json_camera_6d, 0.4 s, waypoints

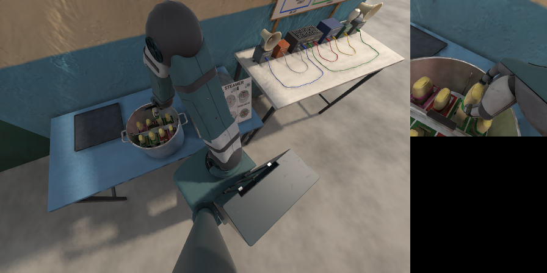R -287 -141 788, -29 53 80, -34 -84 43, 25, tips 16 19 124, 15 73 125, 6 45 65. Base. Head -36 66. Camera 890, 0 -41 -91
{"arm": {"position": [-0.287, -0.141, 0.788], "rotation": [-0.893, 0.146, -0.427, -0.342, -0.836, 0.430], "gripper": 0.025, "thumb": [0.016, 0.019, 0.124], "index": [0.015, 0.073, 0.125], "middle": [0.006, 0.045, 0.065]}, "base": [0.000, 0.000, 0.000], "head": [-0.629, 1.150]}

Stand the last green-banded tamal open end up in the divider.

{"arm": {"position": [-0.286, -0.124, 0.821], "rotation": [-0.891, 0.145, -0.430, -0.344, -0.834, 0.431], "gripper": 0.011, "thumb": [0.016, 0.024, 0.123], "index": [0.016, 0.069, 0.125], "middle": [0.006, 0.044, 0.065]}, "base": [0.000, 0.000, 0.001], "head": [-0.628, 1.150]}
